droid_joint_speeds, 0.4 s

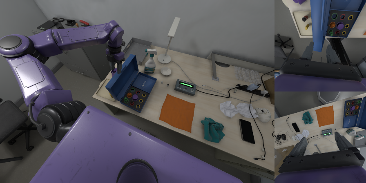R joints 156 42 61 80 66 156 149, 428 -265 628, 0 0 -100, 0 100 0, 94. L joints 123 68 58 113 67 119 -9, 411 316 300, -23 4 -97, -16 -99 0, 45. Torso joints 800. Base. Head 25 62. Camera 109 27 747, 43 20 -88, 42 -91 0

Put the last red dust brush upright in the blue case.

[0.00, 0.00, 0.00, 0.00, 0.00, 0.00, 0.00, 0.00, 0.06, 0.24, -0.08, -0.18, -0.11, 0.07, 0.17, 0.56, 0.000, 0.000, 0.000, 0.000, 0.00, 0.00]
